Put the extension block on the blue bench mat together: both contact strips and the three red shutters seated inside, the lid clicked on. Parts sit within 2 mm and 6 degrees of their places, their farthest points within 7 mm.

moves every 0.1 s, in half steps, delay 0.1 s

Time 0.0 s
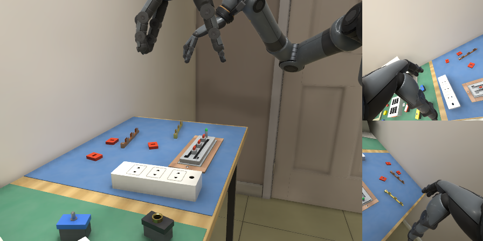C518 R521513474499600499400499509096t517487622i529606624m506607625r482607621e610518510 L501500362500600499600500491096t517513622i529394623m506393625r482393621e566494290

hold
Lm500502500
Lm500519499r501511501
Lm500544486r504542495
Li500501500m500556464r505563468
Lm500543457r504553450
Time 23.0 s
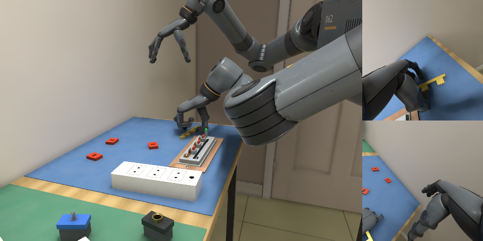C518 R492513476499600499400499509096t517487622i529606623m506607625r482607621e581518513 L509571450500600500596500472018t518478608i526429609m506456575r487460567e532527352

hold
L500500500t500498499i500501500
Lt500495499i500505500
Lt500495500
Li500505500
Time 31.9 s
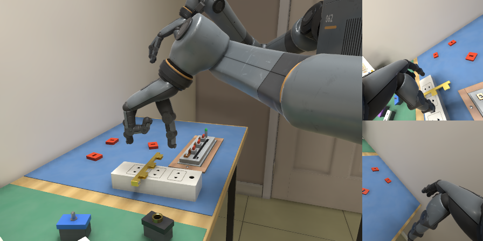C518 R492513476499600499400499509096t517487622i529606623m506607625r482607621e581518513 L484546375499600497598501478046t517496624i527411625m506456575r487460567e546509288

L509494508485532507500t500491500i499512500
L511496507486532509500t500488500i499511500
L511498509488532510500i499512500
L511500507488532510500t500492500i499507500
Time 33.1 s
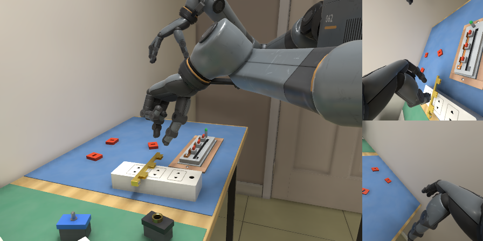C518 R492513476499600499400499509096t517487622i529606623m506607625r482607621e581518513 L490546379464592484558509419014t517476623i525435624m506456574r487459566e551504283

L510500505494530514500m500500501e514482485
L510502505497532516500
L509502503497532516500
L511502503498530515500
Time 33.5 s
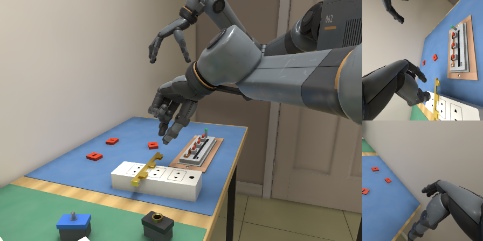C518 R492514476499600499400499509096t517487622i529606623m506607625r482607621e581518513 L491546381451586490537511408014t517475624i525432625m506456575r487460567e555501279

L510500505499530517500
L509502503499530517500
L509502503501530516500
L511504503502530514500
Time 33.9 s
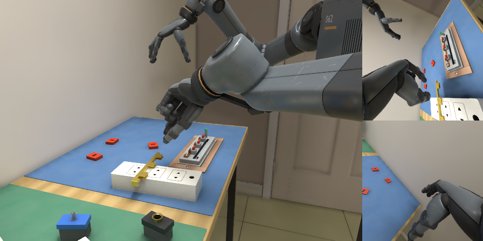C518 R492513476499600499400499509096t517487622i529606623m506607625r482607621e581518513 L493546382439579503513514402014t517475624i525432625m506456575r487460567e559498276

L509506501502530514500
L507516502503528516500
L507526502505526515500
L505534503503518510500
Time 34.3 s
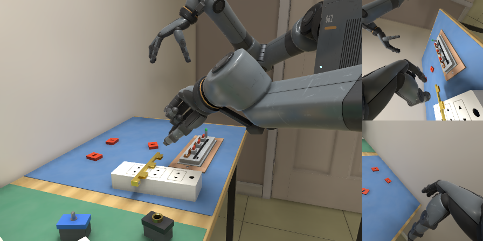C518 R492513476499600499400499509096t517487622i529606623m506607625r482607621e581518513 L495548383433573516493515401014t517475624i525432625m506456575r487460567e562497274

L503538501
L501528502
L500512500
hold
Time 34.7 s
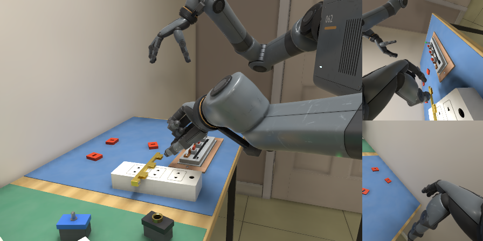C518 R492513476499600499400499509096t517487622i529606623m506607625r482607621e581518513 L495554384433571520487516402014t517475624i525432625m506456575r487460567e564502275

hold
L492508502
L483518507500498500500
L480522508
L481520508
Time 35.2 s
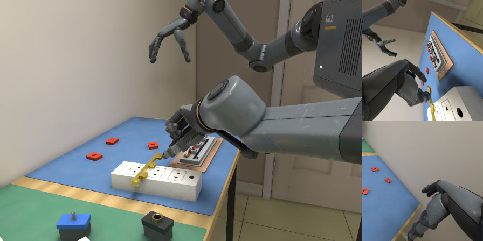C518 R492513476499600499400499509096t517487622i529606623m506607625r482607621e581518513 L493557384432571520488516402014t517475624i525432625m506456575r487460567e562505276

L485516507
L489514504
L492508502
hold
